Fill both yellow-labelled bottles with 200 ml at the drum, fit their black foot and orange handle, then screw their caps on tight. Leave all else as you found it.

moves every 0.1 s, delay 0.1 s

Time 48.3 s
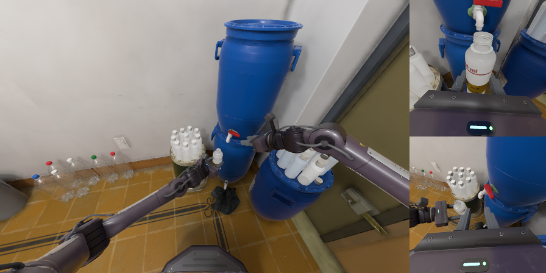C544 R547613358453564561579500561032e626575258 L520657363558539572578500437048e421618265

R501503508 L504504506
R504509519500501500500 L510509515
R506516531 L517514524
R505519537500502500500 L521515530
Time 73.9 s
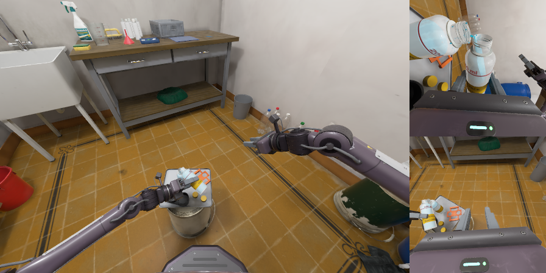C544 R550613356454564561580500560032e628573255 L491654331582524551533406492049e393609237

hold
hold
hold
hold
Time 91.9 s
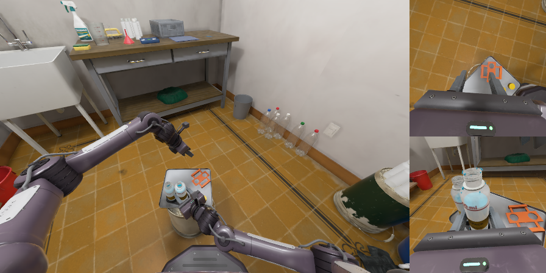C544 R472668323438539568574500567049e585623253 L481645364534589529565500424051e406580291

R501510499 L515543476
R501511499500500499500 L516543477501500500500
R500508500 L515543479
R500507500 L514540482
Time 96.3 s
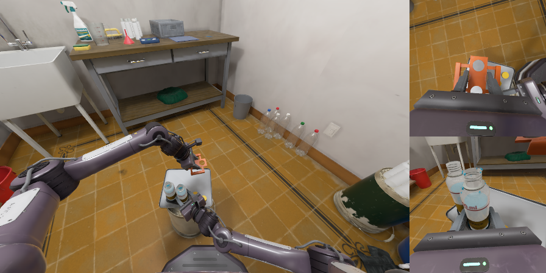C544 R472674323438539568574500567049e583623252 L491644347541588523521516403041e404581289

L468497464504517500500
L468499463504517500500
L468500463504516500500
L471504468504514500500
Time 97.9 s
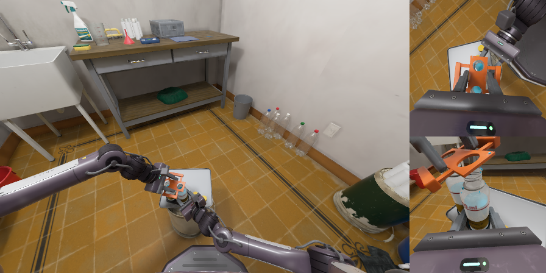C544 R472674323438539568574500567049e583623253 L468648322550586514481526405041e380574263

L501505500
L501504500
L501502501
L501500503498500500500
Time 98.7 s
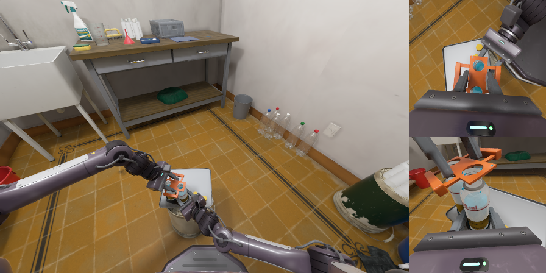C544 R472674323438539568574500567049e583623253 L469651323548587505480516403041e383576267

L501502499490500502500
L500502498491500502500
L500502498
L501502499
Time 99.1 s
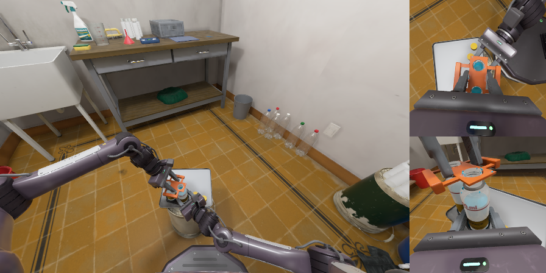C544 R472674323438539568574500567049e583623253 L468652323546589491480501402041e388577275

L501501499500500500500
L500500499
hold
hold
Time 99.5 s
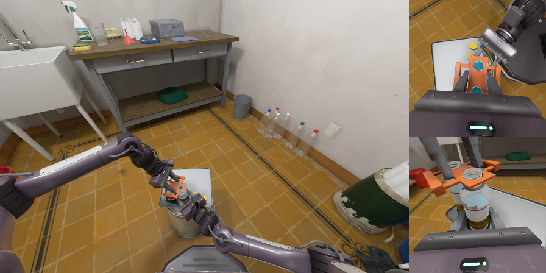C544 R472674323438539568574500567049e583623253 L468653323546589491480500402041e389578275

L501500499
L501501499
L500503500
L500505500
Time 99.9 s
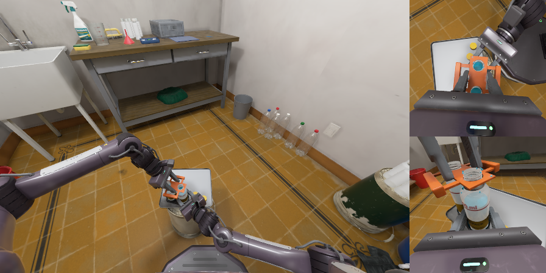C544 R472674323438539568574500567049e583623253 L469653323546589491480500402041e389578275

hold
L501502499500500500511
hold
hold
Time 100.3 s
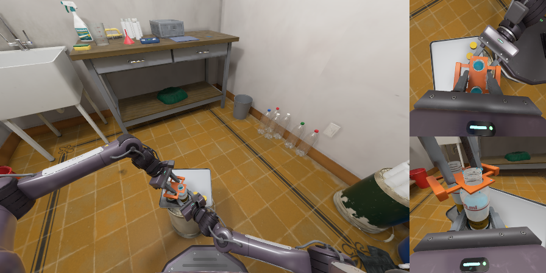C544 R472674323438539568574500567049e584623253 L469655323546589491480500402041e389579275

hold
hold
hold
hold
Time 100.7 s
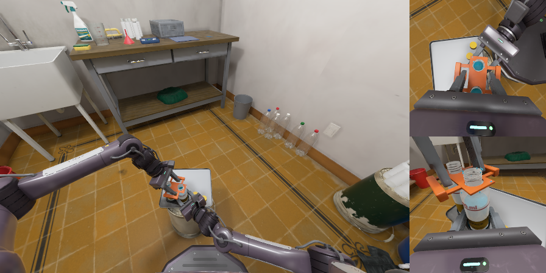C544 R472674323438539568574500567049e584623253 L469655323546589491480500402052e389579275

hold
hold
hold
R501499499
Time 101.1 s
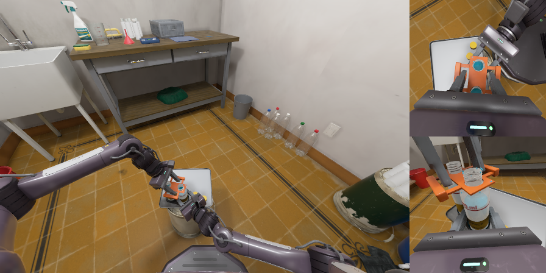C544 R472674323438539568574500567049e584623253 L469655323546588491480500402052e389579275

hold
R500499500
hold
R501499499
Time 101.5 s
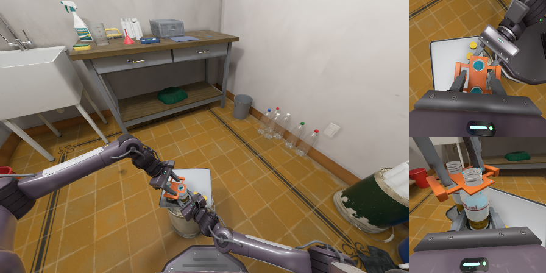C544 R472674323438539568574500567049e584623253 L469655323546588491480500402052e389579275

hold
hold
hold
R500499500500500500510
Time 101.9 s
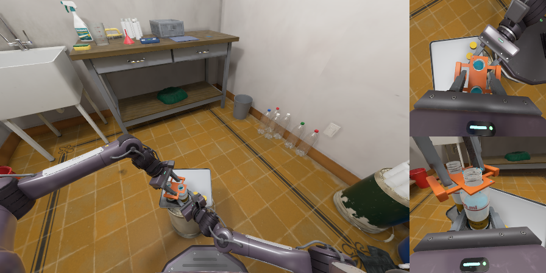C544 R473674323438539568574500567049e584623252 L469655323546588491480500402052e389579275

R500499500500500500509
hold
hold
hold
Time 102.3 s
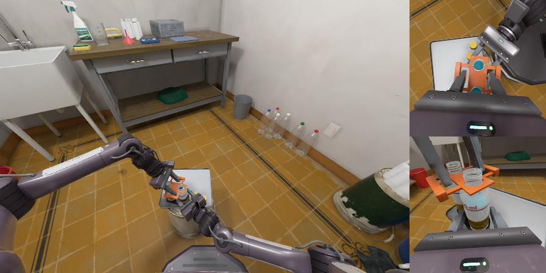C544 R472674323438539568574500567059e584623252 L469655323546588491480500402052e389579275

hold
hold
hold
R506499493 L501491500500498500500
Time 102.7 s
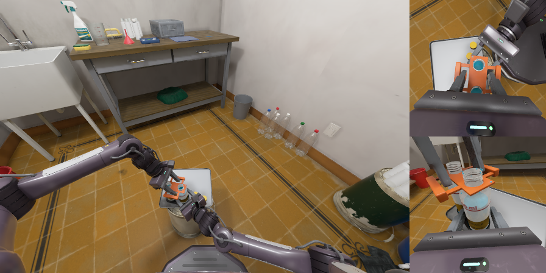C544 R472674323438539568574500567058e584623253 L469655323546588491480500402052e389579275

R513498485500500500503 L502482500500496501490
R520497477500499500500 L506478501500488501500
R525495472 L510477503500478500500
R528492468500498500500 L515473504500466501500
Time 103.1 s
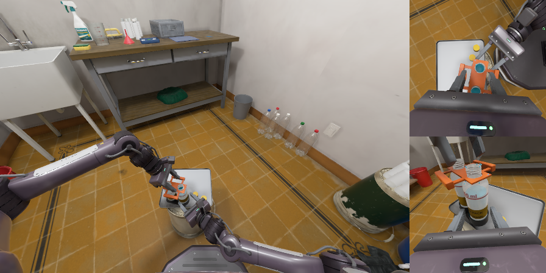C544 R479673316438539568574500568058e589622249 L470648323546589497494500400052e388577274

R529491466 L519469505500458501500
R529490468501498501500 L521468506500456501500
R528488470501498501500 L520468506500456500500
R524487476500498500500 L518471505500460500500
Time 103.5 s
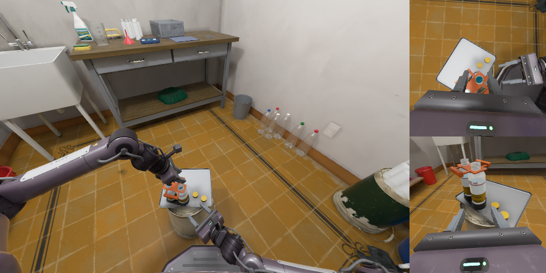C544 R492669302436539566572500570061e603615243 L478635326538589524553500415042e387576274

R520486483500498500500 L515475504499465500500e529490535
R518485487 L515477503499467500500e531472540
R515487490500499500500 L516482502499467500500e536451542
R511489494500499500500e507492499 L516488502499466500500e545436539
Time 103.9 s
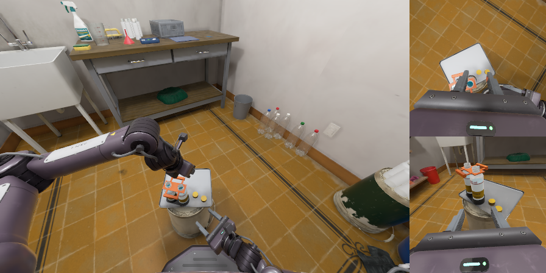C544 R501663294434539564570500571061e613606239 L485624328520590539589500454042e398571288

R508490496e509489499 L514495502499464501500e554435532
R505493498 L506513501499459501500e559450524
R501498499 L500532499499454500500e564468518
L496541498499451499500e564479512
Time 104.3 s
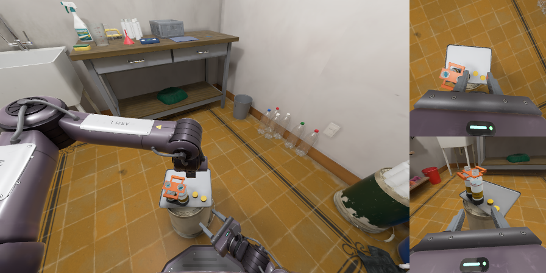C544 R504660293434539564569500572061e617601238 L489626329495590542599501511042e420545303

L495541497499451499500e563485506
L495541496500452499500e560493501
L496540495500453499500e554502498
L497537495500456499500e536519500
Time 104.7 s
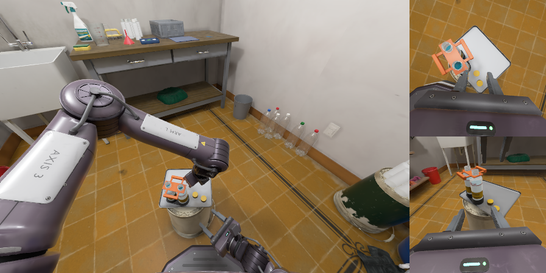C544 R503660293434539564569500572061e617602238 L487645328468591528566500575042e448539306

L498534495500461499500e520532502
L498530496500471499500e510532502
L499528497500482499500e507526501
L499535498500492500500
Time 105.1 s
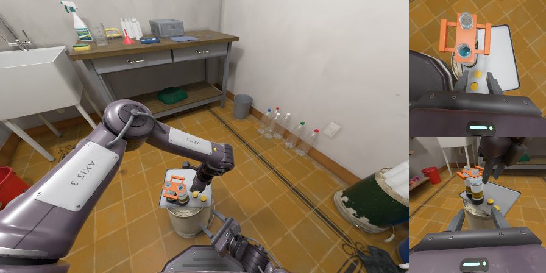C544 R503660293434539564569500572061e617602238 L487660326460591508519500598042e459549306

L499543499500498500500
L500538499
L500526500
L500512499
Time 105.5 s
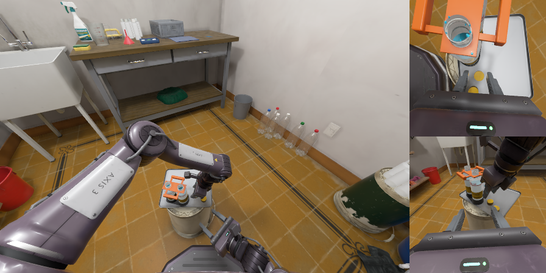C544 R503660293434539564569500572061e617602238 L487677326459591506515500599042e464562305

L499503499
hold
hold
hold
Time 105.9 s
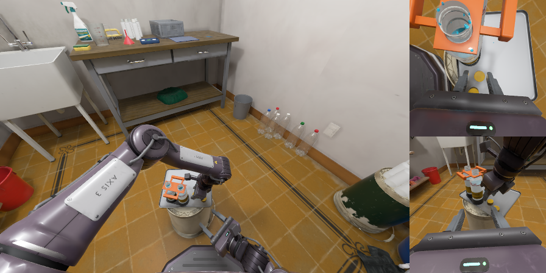C544 R503660293434539564569500572061e617602238 L487679326459591506515500599042e464565305

hold
hold
R498499499 L498499500
hold
